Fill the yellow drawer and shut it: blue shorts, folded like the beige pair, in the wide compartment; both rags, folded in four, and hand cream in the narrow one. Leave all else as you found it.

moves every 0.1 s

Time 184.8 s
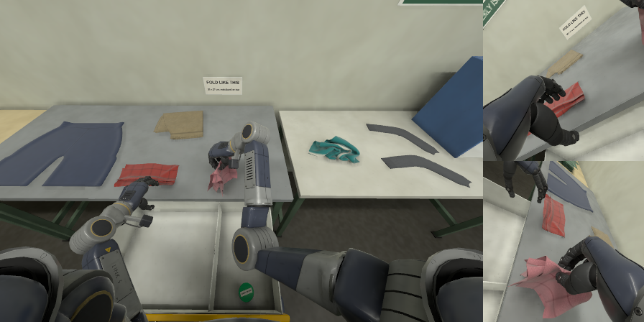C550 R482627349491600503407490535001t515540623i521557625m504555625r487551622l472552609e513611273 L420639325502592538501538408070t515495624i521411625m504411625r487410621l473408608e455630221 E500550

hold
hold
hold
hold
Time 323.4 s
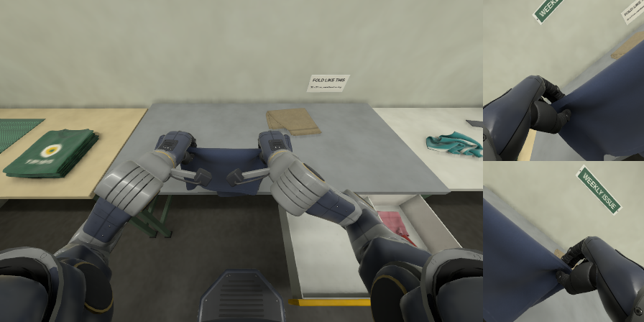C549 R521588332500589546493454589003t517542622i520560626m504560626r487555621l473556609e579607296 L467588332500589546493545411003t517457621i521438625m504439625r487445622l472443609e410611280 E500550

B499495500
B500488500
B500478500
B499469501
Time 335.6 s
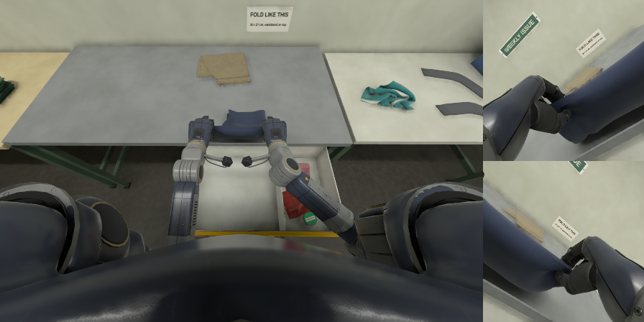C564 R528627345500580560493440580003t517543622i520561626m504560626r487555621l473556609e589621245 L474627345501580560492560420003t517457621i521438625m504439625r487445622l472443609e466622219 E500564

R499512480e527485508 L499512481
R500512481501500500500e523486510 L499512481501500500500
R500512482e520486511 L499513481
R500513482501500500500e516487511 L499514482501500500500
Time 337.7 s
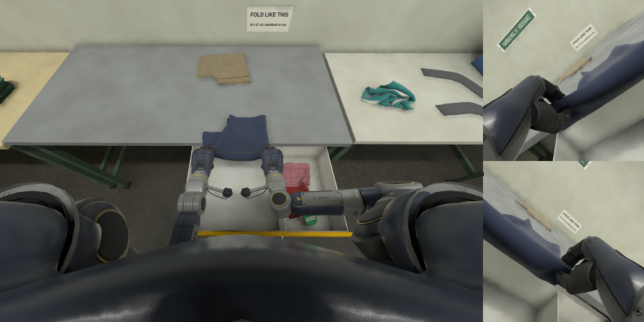C564 R528646327501580559494441580002t517543622i520561626m504560626r487555621l473556609e606604272 L474646327501580560492559420003t517457621i521438625m504439625r487445622l472443609e465610199 E500564

R498517496493500500500 L498517496493500500500
R498518496493500500500 L498518496493500500500
R498518496493500500500 L498518496493500500500
R498518496493500501500 L498518496493500500500
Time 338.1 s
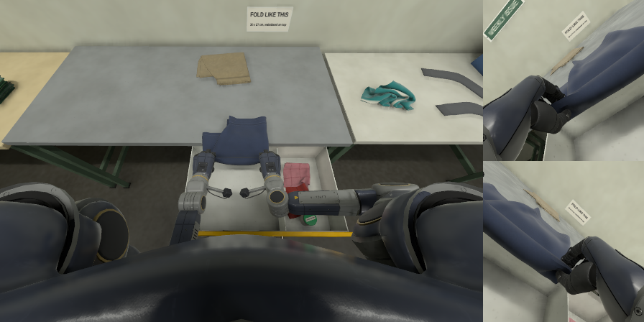C564 R527655325501587549494451587003t517543622i520561626m504560625r487555621l473556609e605605272 L473655325501587550492550414003t517457621i521438625m504439625r487445622l472443609e465612201 E500564

R500518496493500500500 L499518496493500500500
R500518496493500500500 L499518496494500500500
R500518496494500500500 L500518496494500500500
R500518496494500500500 L499518497494500500500
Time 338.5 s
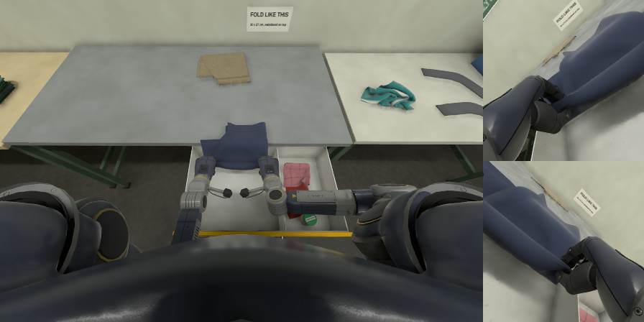C564 R527664323501591541494459591003t517543622i520560626m504560625r487555621l473556609e604606271 L473664324501591541492541409003t517457621i521438625m504440625r487445622l472443609e465613203 E500564

R500518496494500500500 L499518497494500500500
R500518497494500500500 L499518496494500500500
R500516497495500500500t501521490 L500516496494500500500
R500514497495500500500 L499514497495500500500
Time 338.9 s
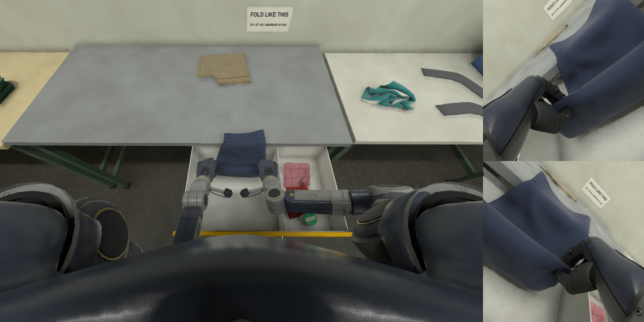C564 R527672322500594533494467594003t517542622i520560626m504559625r487555621l473556609e603607271 L473671322501595533492533406003t517457621i521438625m504440625r487445622l472443609e465615205 E500564

R500511497496500500500 L499512497496500500500
R500508498497500500500 L500508498
R500504498 L500503499499500500500
Rr500499500 L499500499
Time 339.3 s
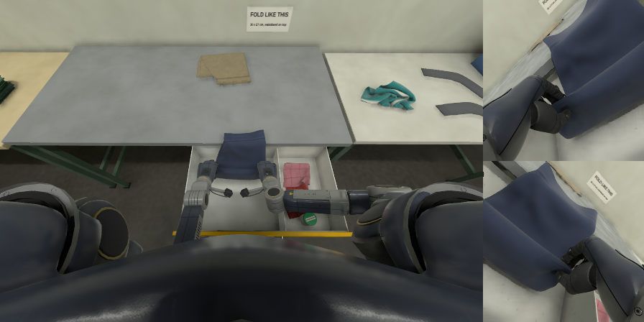C564 R527675321500596529494471596003t517542622i520560626m504559625r487555621l473556609e602608271 L473675322500596529492529405003t517457621i521438625m504440625r487445622l472443609e465616206 E500564

hold
hold
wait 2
B499500500
B491500500
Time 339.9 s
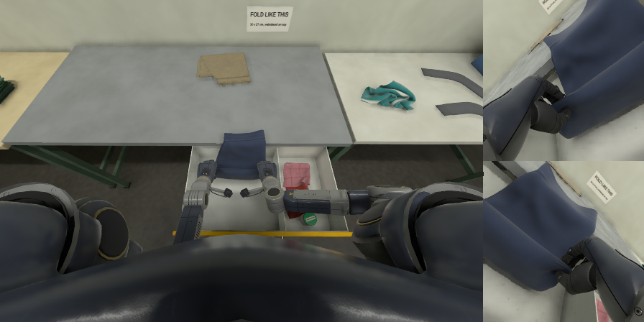C564 R527675321500596529494471596003t517542622i520560626m504559625r487554622l473556609e602608271 L473675321501596529492529405003t517457621i521438625m504440625r487445622l472443609e465616206 E500564

B476500501
B461500501
B452500501
B452500501
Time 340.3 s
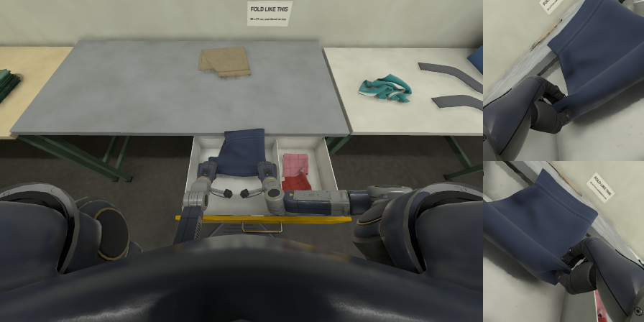C564 R527674320500596529494471595003t517542622i520560626m504559625r487554622l473556609e603608273 L473674321501595530492530405003t517457622i521438625m504440625r487445622l472443609e465615209 E500564

B459500501
B473500501
B489500500
hold
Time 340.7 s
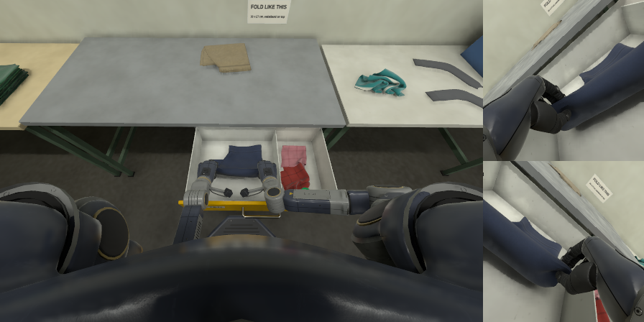C564 R527675322500596530494471595002t517542622i520560626m504559625r487554622l473556609e602608272 L473674323501595530492530405003t517457622i521438625m504440625r487445622l472443609e465616208 E500564

hold
hold
hold
hold
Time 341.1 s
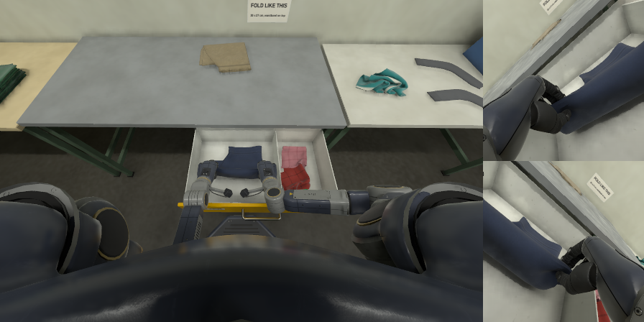C564 R527675321500596529494471595002t517542622i520560626m504559625r487554622l473556609e602608271 L473675322501596530492529405003t517457622i521438625m504440625r487445622l472443609e465616206 E500564

hold
hold
hold
R500499499 L500499499
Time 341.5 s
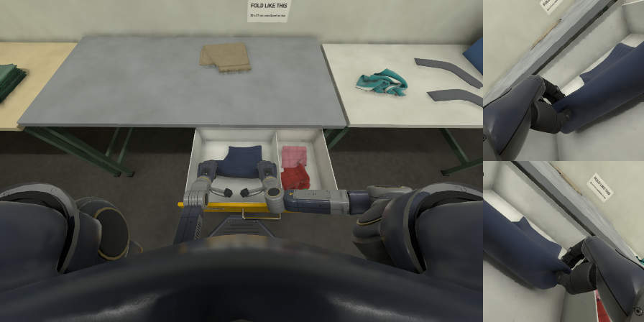C564 R527675321500596529494471596002t517542622i520560626m504559625r487554622l473556609e602608270 L473675322501596529492529405003t517457622i521438625m504440625r487445622l472443609e465616206 E500564

hold
R500500497499500500500 L499500497
R499502495498500500500 L499503495498500500500
R499505492497500500500 L500506491496500500500
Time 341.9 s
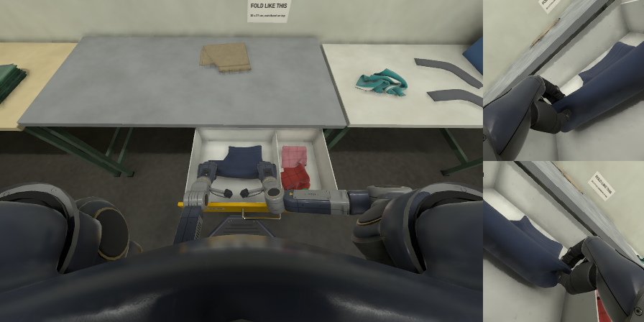C564 R527676320500596527494473596002t517542622i520560626m504559625r487554622l473556609e602608271 L473676320500596528492528404003t517457622i521438625m504440625r487445622l472443609e465615206 E500564

R500508488496500500500 L500508489495500500500
R500510487495500500500 L499510488495500500500
R500510488494501500500 L499511488495500500500
R500511489494501500500 L500511489494500500500
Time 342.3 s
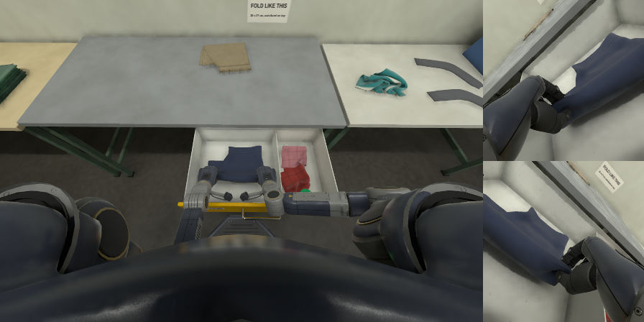C564 R527680315500598521494480598002t517542622i520560625m504559625r487554622l473556609e602609270 L473680316500598521492521403003t517457622i521438625m504440625r487445622l472443609e466615205 E500564

R500511490495500500500 L500512490494500500500
R500512491495500500500 L499512491495500500500
R499513492495500500500 L499513492496500500500
R499513493496500500500 L499513493496500500500
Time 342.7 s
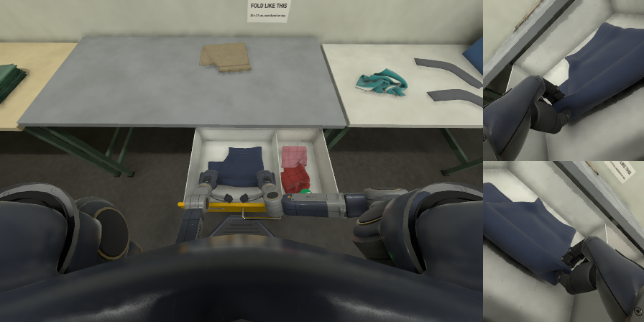C564 R527686311500599512495488599002t517542622i520560625m504559625r487554622l473556609e601610270 L473686312500599513492513401003t517457622i521438625m504440625r487445622l472443609e466615205 E500564

R500513493496500500500 L499514493496500500500
R500513494496500500500 L500513494496500500500
R500513495497500500500 L500513495496500500500
R500511496497500500500i500484494 L500511496497500500500
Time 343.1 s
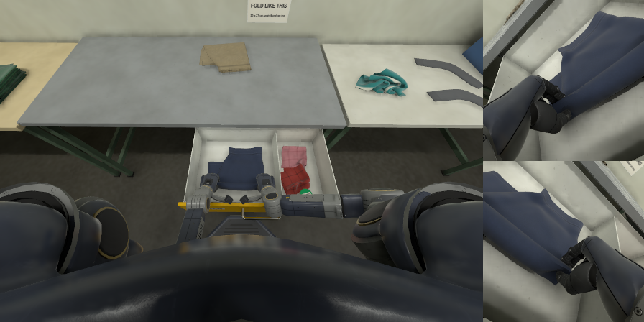C564 R527692308500600507495493600002t517542622i520560625m504559625r487554622l473556609e600611269 L473692309500600507492507401003t517457622i521438625m504440625r487445622l472443609e466616207 E500564

R500508497 L499508497498500500500
R500504498499500500500 L499504499
L500502499
hold
hold
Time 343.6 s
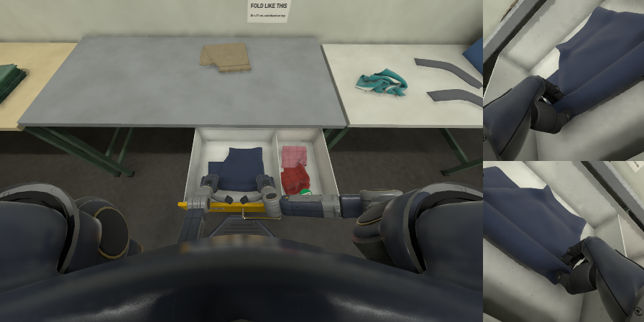C564 R527694308500600505495495600003t517542622i521560625m504559625r487554622l473556609e599611269 L473694309500600506492506401003t517457622i521439625m504440625r487445622l472443609e466616208 E500564

hold
R500501500t501517492i499487495m500495497r500501500l500502500 Lt501485494i499513496m501505498r500498500l500498500
Rt499502498i499497498m500502499r500508501l499508501 Lt499500499i500503498m500498499r500492500l500492500
Rt498485502i500508500m500510500r500514500l498514500 Lt498516502i500493500m500491500r501490500l500490500
Rt498481502i500511500m500511500r501511499l500511500 Lt498520502i500490500m500490500r501486500l500488500
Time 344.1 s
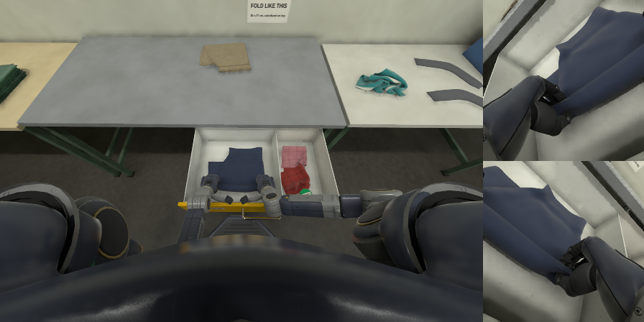C564 R527694308500600505495495600015t516535623i521564625m504565625r487564622l471566610e599611269 L473694309500600505492505401016t516466623i521435625m504434625r488436622l473434610e466616208 E500564

Rt498480502i500512501m500510501r500509499l501508500 Lt498520502i500490501m500491501r500490500l500491500
Rt499486500i500506500m500504500r500506500l501506500 Lt499510501i500495500m500496500l500493500
Rt500495500i500501500m500501500 Lt500502500i500499500m500499500
R499499499t500501500
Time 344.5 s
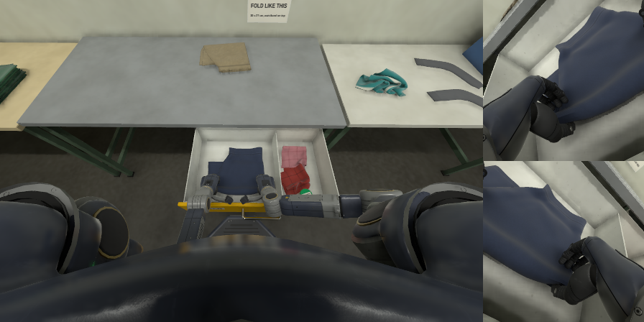C564 R527694308500600505495495600038t515518624i521572625m504571625r487572621l472574610e599611269 L473694309500600505492505401036t515479624i521428625m504428625r487428622l473426610e466616208 E500564

Rt500504500
Rt500505500i500498500r500495500l500495500
Rt501509499i500496499m500498500r500494500
Rt501509499i500495499m500497500l500495500
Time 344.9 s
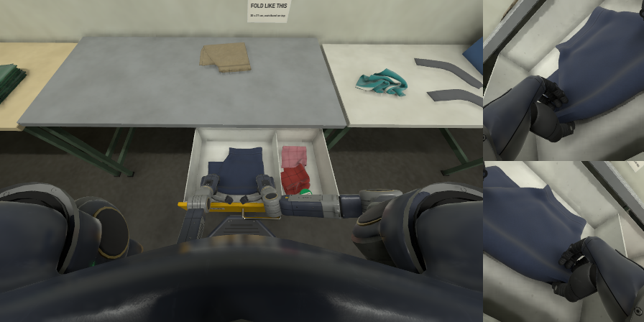C564 R527694308500600505495495600029t516526624i521569625m504570625r487567622l472569610e599611269 L473694309500600506492505401035t515478624i521428625m504428625r487428622l473426610e466616208 E500564

Rt500506499r500497500l500497500
Rt500501500i500499500r500497500l500497500
Rm500499500l501497500
R499500499t500498501r500498500
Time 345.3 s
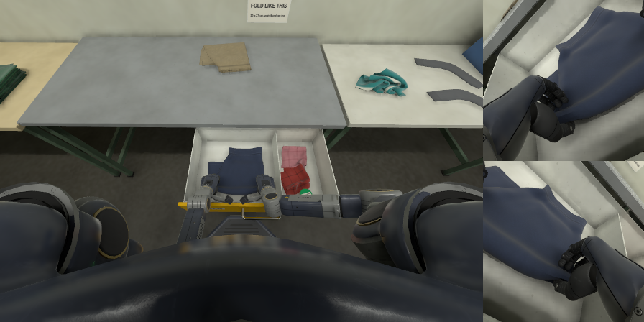C564 R527694308500600505495495600024t515528624i521567625m504568625r487564622l473565610e599611269 L473694309500600506492505401035t515478624i521428625m504428625r487428622l473426610e466616208 E500564

Rm500499500
Rr500499500l500499500
Ri500500501m500499500r500499500
Rl500499500
R500499500r500499500 L499499499t500501500i500499500m500499500r500498500l500499500
R500495499t500498500i500501500m500502500r500502500l500503500 L499495499499500500500
R500490498499500500500t500496500i500504500m500504500r500507500l500507500 L500491498t500503500i500496500m500497500r500496500l500497500
